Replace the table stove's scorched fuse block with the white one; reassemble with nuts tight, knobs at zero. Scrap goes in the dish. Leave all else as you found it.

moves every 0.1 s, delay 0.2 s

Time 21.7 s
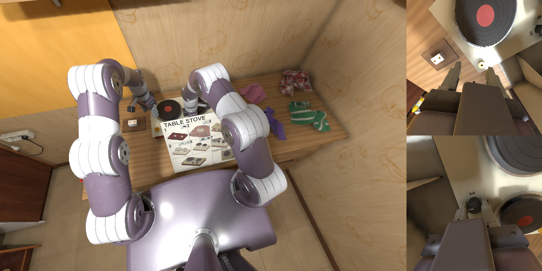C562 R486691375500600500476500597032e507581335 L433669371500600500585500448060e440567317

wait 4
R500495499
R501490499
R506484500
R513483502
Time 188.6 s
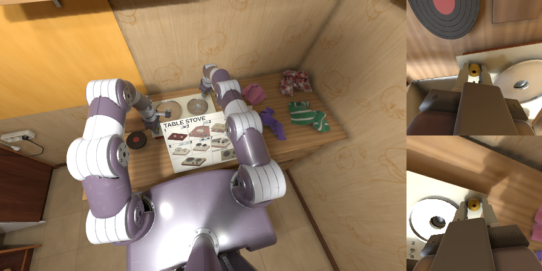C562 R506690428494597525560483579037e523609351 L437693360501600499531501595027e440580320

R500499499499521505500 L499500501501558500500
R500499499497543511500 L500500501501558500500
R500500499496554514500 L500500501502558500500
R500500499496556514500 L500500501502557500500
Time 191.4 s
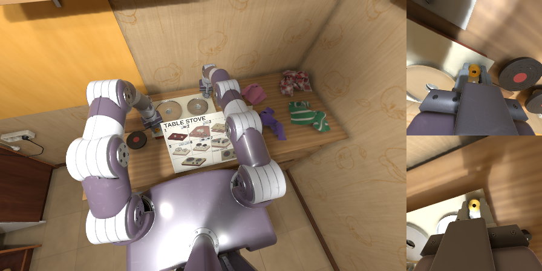C562 R506690428496597525599507491027e523608350 L436693360500600500414500450027e441580319

R501499499499533511500
R501499499500513505500
hold
hold
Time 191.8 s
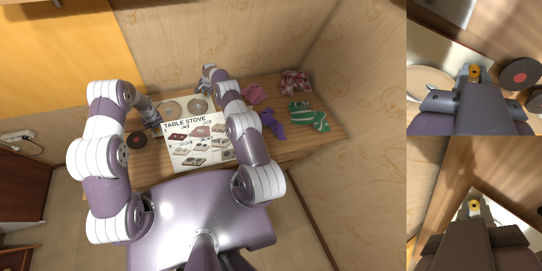C562 R506690428495597525581519444027e523609350 L436693360500600500414500450027e441580319

R500500499501499501510
R500500499501494499509
R501500499502476495500
R500498499503456490500
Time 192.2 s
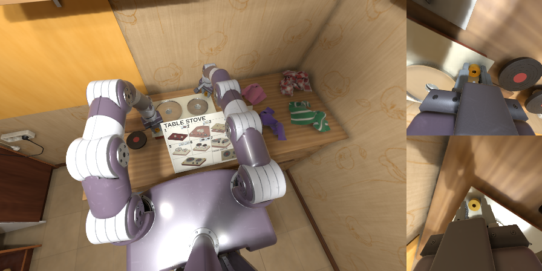C562 R506691428495597525582519446037e523609350 L436693360500600500414500450027e441580319

R500498498504447487500
R500498498504445486500
R500498498504445486500
R501499498504445486500
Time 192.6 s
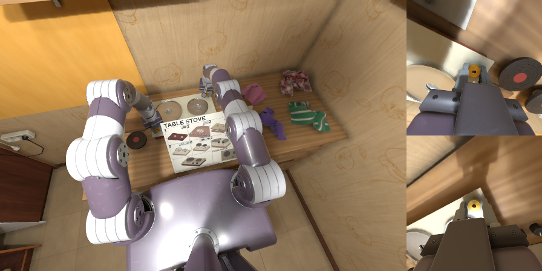C562 R506690428494597525599503513036e523608350 L436693360500600500414500450027e441580319

R501499498504445486500
R501499498504449486500
R500499498502467491500
R500499498500491498480
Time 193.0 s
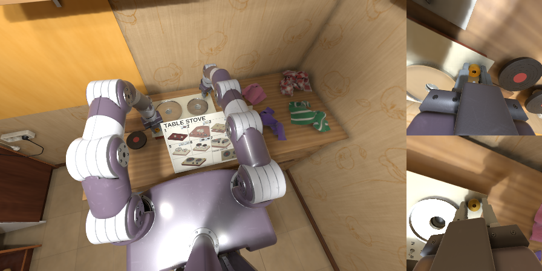C562 R506690428494596526560483578036e523608350 L436693360500600500414500450027e441580319

R500499498499520505500
R500498499498543511500
R501498499497554514500
R501499499497556514500
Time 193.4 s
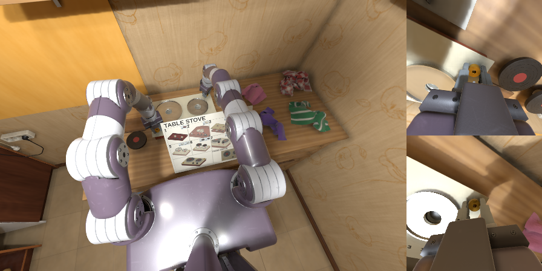C562 R506690428494597525575487565027e523608350 L436693360500600500414500450027e441580319

R501499498497556514500
R500499498497556515500
R500499498496556516500
R500499498497552515510
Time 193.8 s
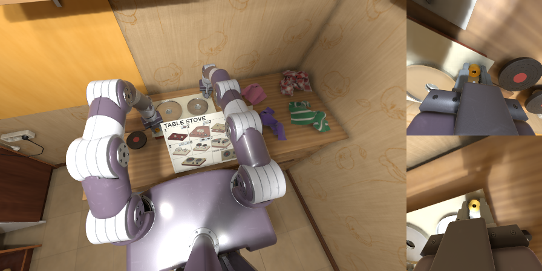C562 R506690428496596526599507491027e523608350 L437693360500600500414500450027e441580319

R500499498499532510500
R500500498500508504500
R500500498501479497500
R500499499503457491500
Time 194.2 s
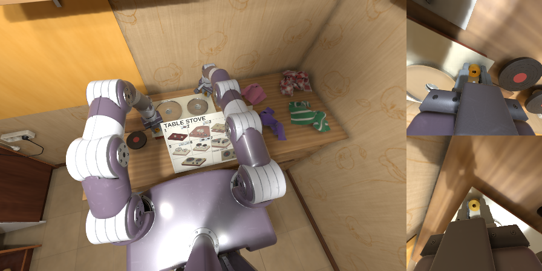C562 R506690428495597525583518446035e523608350 L436693360500600500414500450027e441580319

R500498499504446487500
R500499499504445486500
R500499498504444486500
R501498498503445486500
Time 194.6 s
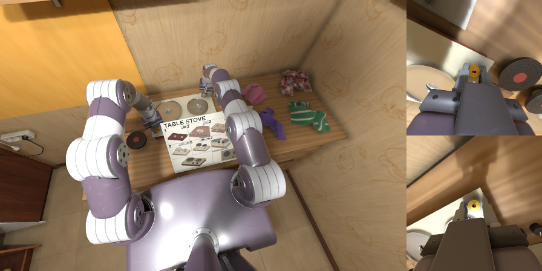C562 R506691428494597526599503513037e523609350 L436693360500600500414500450027e441580319

R501498498504445486500
R500499498504448487500
R500499498502467491500
R500499498500491497479
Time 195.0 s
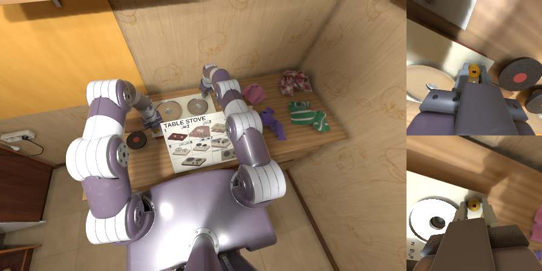C562 R506690428493596526560483578037e523608350 L436693360500600500414500450027e441580319

R500499498499521505500
R501498499498543511500
R501498499497554514500
R501499499497556515500
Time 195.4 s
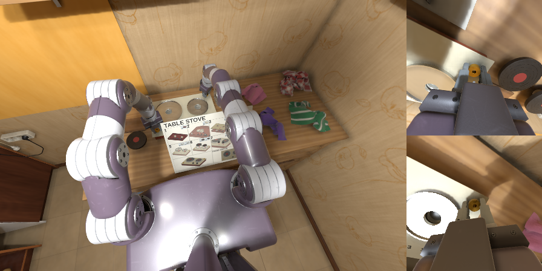C562 R506691428494597525574487566027e523609350 L436693360500600500414500450027e441580319

R501499498497556514500
R500499498496556514500
R500499498496556516500
R500499498498552516510
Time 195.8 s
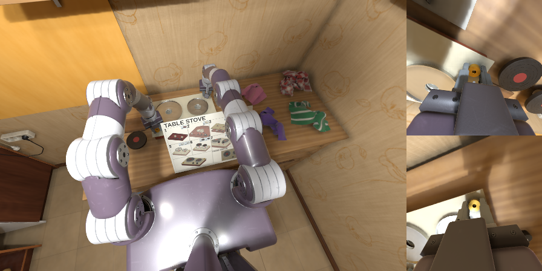C562 R506691428496597525599507490027e523609350 L437693360500600500414500450027e441580319

R500499498499533510500
R500499499500508504500
R500499499502478496500
R500498499503456490500
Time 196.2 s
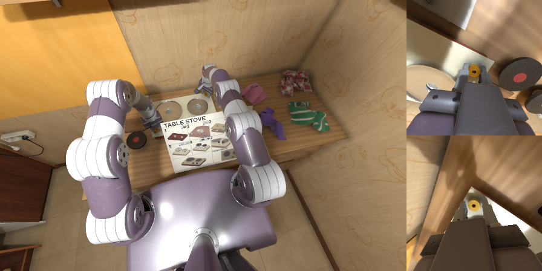C562 R506691428495597525582519446037e523609350 L436693360500600500414500450027e441580319

R500498498503446486500
R501499498504445486500
R500499498504445486500
R500499498504445486500
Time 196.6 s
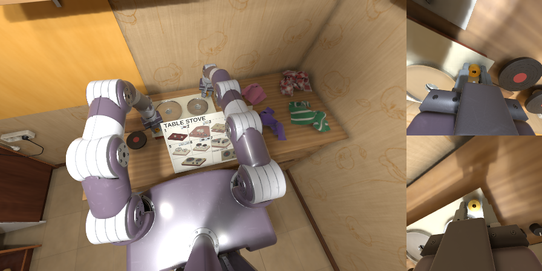C562 R506691428494597525599503513037e523608350 L436693360500600500414500450027e441580319

R500499498503445485500
R501498498503448486500
R501498498502467492500
R500498499501491498479
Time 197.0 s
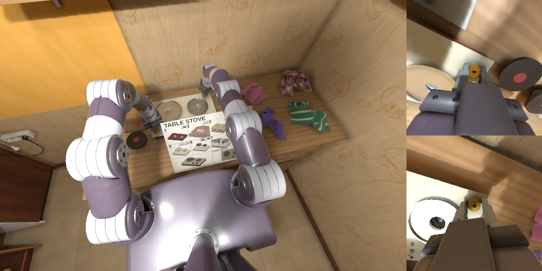C562 R506691428494597525559483579037e523609350 L436693360500600500414500450027e441580319

R500499499499521505500
R500499499498544511500
R500499499497554514500
R500499499497556515500
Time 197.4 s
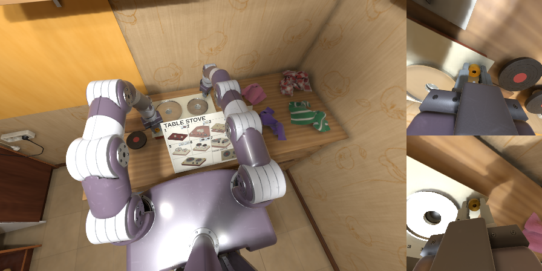C562 R506690428494597525574487566027e523609350 L436693360500600500414500450027e441580319

R500500499497557515500
R500499499497557515500
R500499499497556516500
R500499499497552515500
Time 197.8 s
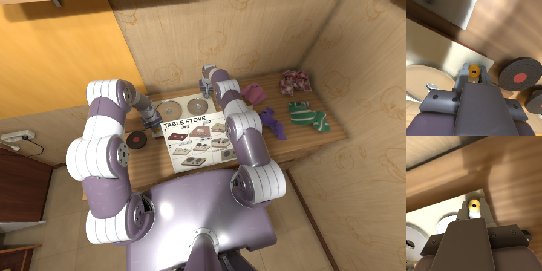C562 R506691428496597526599507490027e523609350 L437693360500600500414500450027e441580319

R500499499498533511500
R500500499500512505500
hold
hold
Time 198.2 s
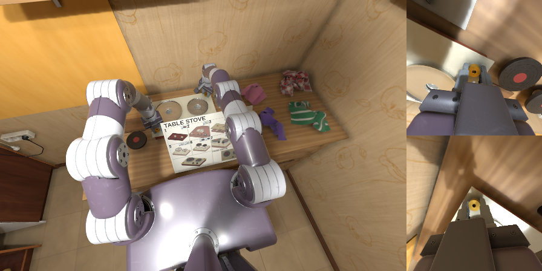C562 R506690428495597524581518444027e523609350 L436693360500600500414500450027e441580319

R500500499501499501510
R500500499501495500509
R500500499503476495500
R501499499504457490500
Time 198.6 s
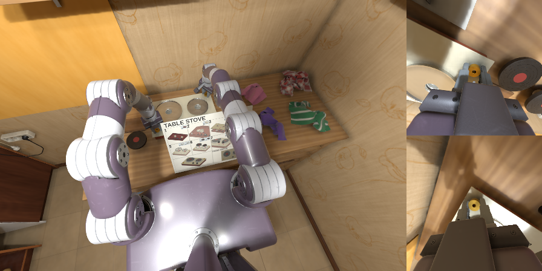C562 R506691428494597525582518446037e523609350 L436693360500600500414500450027e441580319

R501498498504447487500
R500498498504445486500
R500498498504444485500
R500499498504444485500
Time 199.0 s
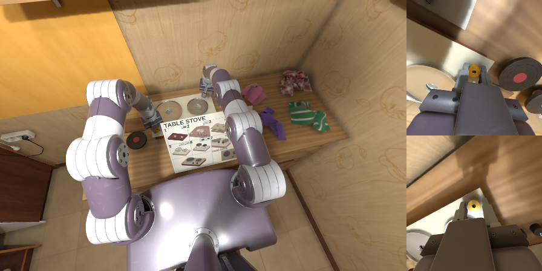C562 R506691428494596526599503513036e523608350 L436693360500600500414500450027e441580319

R500499498503445486500
R500499498503449487500
R501498499502467492500
R501498499501491498480
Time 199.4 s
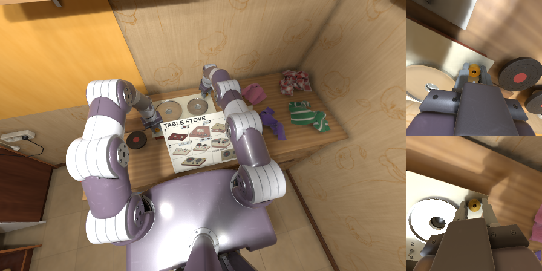C562 R506691428494597525560483579036e523609350 L436693360500600500414500450027e441580319

R500499498499521505500
R500499498498544511500
R500498499497554513500
R501499499497555514500
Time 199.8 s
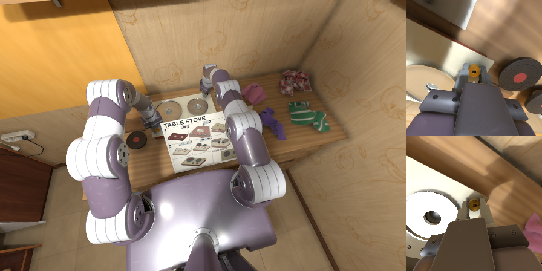C562 R506691428494597525575488565027e523609350 L436693360500600500414500450027e441580319

R501499499497556514500
R500499499497556515500
R500499499497556516500
R500499499497552515510
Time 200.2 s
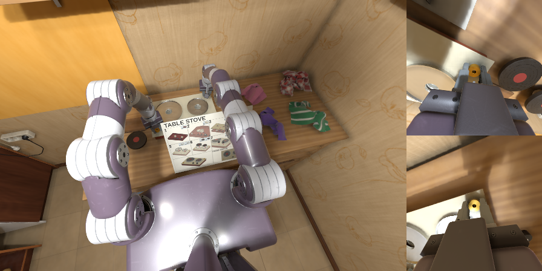C562 R506691428496597525599507490027e523609350 L437693360500600500414500450027e441580319

R500499499498533510500
R500500499500507504500
R500499498502478496500
R500499498503457490500
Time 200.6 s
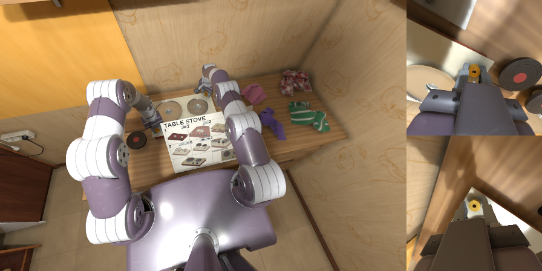C562 R506691428495597525582518446037e523610350 L436693360500600500414500450027e441580319

R500498498504447487500
R501498498504444486500
R501498498504444486500
R500499498504444486500
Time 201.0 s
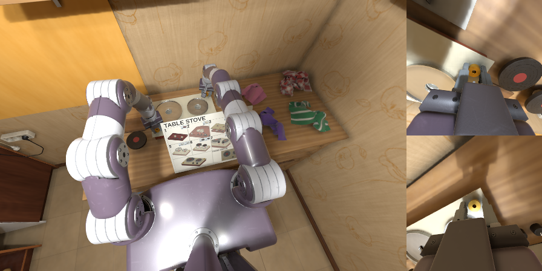C562 R506691428494597526599503513037e523609350 L436693360500600500414500450027e441580319

R500499498504445486500
R500499498503449486500
R500499498502468491500
R500499498501491498479
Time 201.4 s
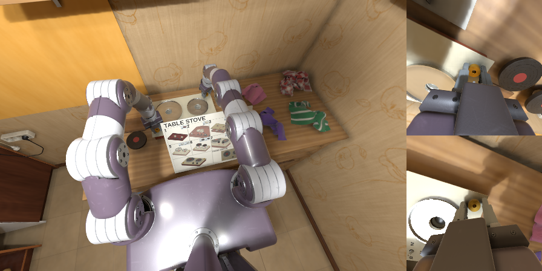C562 R506691428494597525560483579037e523609350 L436693360500600500414500450027e441580319

R501498499499521505500
R501498499497543511500
R501499499497554514500
R501499499497556514500
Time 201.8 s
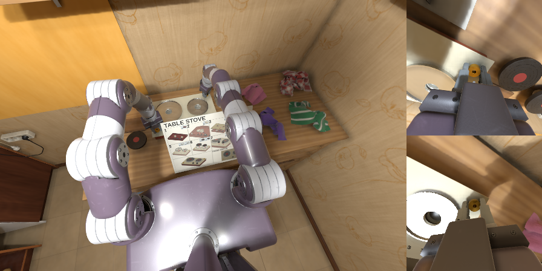C562 R506691428494597525574488566027e523609350 L436693360500600500414500450027e441580319

R501499499497557514500
R500499498497557515500
R500499498497556516500
R500499498497552516510
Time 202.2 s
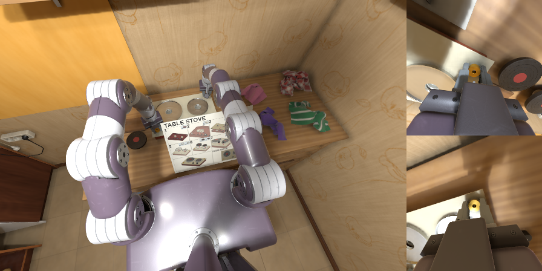C562 R506691428496597526599507491027e523609350 L437693360500600500414500450027e441580319

R500499499498532510500
R500499499500508504500
R500499499502479496500
R500499498503457490500
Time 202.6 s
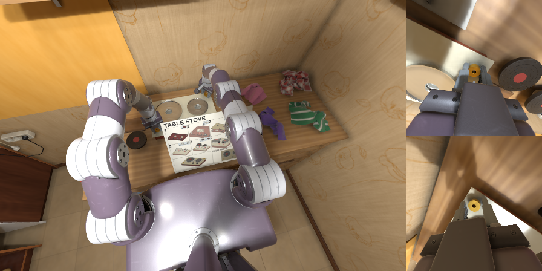C562 R506691428495597525582519446037e523609350 L436693360500600500414500450027e441580319

R500498498504446487500
R501498498504444486500
R501499498504445486500
R500499498504445485500
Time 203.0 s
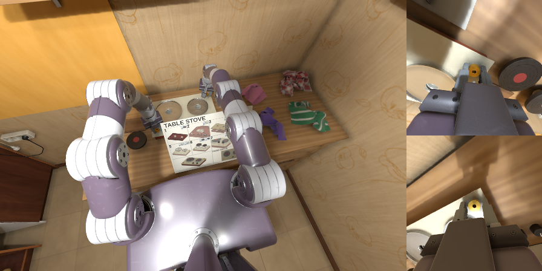C562 R506691428494596526599503513037e523609350 L436693360500600500414500450027e441580319

R500498498504445485500
R500498498503449487500
R501499498502467492500
R501499498501491498479
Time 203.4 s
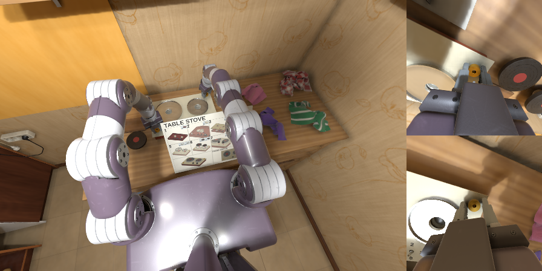C562 R506691428494596526560483578037e523609350 L436693360500600500414500450027e441580319

R500498499499521505500
R500499498497543511500
R500499499497554514500
R500500499497557514500
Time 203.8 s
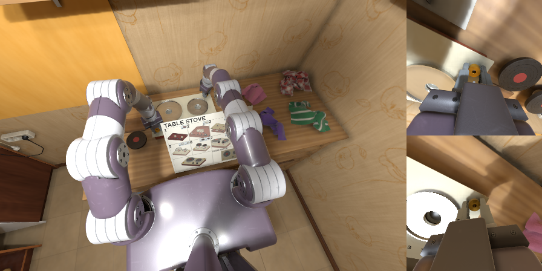C562 R506691428494597525574487566027e523609350 L436693360500600500414500450027e441580319

R500500499496556514500
R500499499496556515500
R500499499497556516500
R500499499498553515500
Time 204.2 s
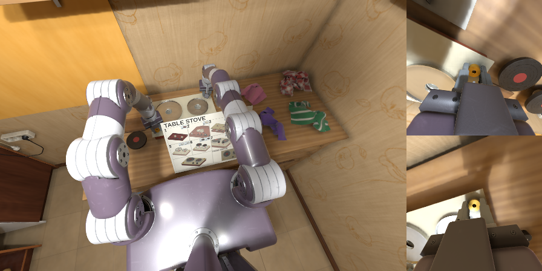C562 R506691428496597525599507491027e523610350 L437693360500600500414500450027e441580319

R500500499499534511500
R500500499
hold
R500500499501500501500
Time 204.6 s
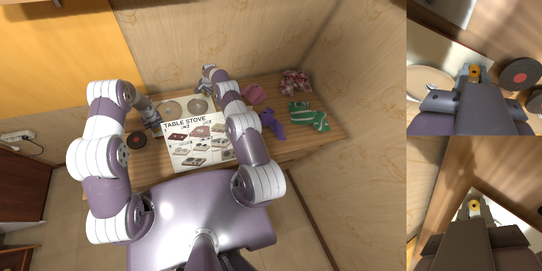C562 R506691428495597525581519444027e523609350 L436693360500600500414500450027e441580319

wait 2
R500500499501498501510 L501499499500499500510
R500500499501494499509 L501499499500495500509
R500500499502476495500 L501499499500476499500
R500499499504457490500 L500499499500455499500
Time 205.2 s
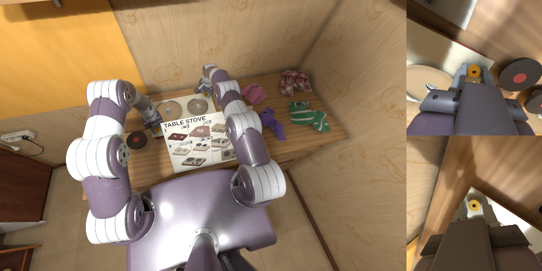C562 R506691428495597525582518446036e523609350 L437693360500600499415500447036e441580319

R500499499504447487500 L500499499500445500500
R500498499504445486500 L500499499500443500500
R500498498504444486500 L500499499500442500500
R501499498504445486500 L500499499500442500500
